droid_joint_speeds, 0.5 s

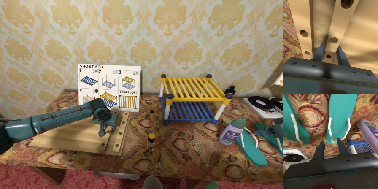R joints 56 81 -73 79 102 -47 -28, 487 -537 93, 45 15 -88, -31 95 1, 38. L joints 59 45 -78 96 55 -72 51, 508 216 26, 26 0 -97, 3 100 0, 39. Torso joints 121. Base. Camera 116 7 562, 80 6 -60, 8 -100 0

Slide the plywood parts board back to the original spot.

[0.00, 0.00, 0.00, 0.00, 0.00, 0.00, 0.00, 0.65, -0.02, 0.06, 0.01, 0.03, 0.01, 0.02, -0.01, 1.00, 0.000, 0.000, 0.000, 0.000]
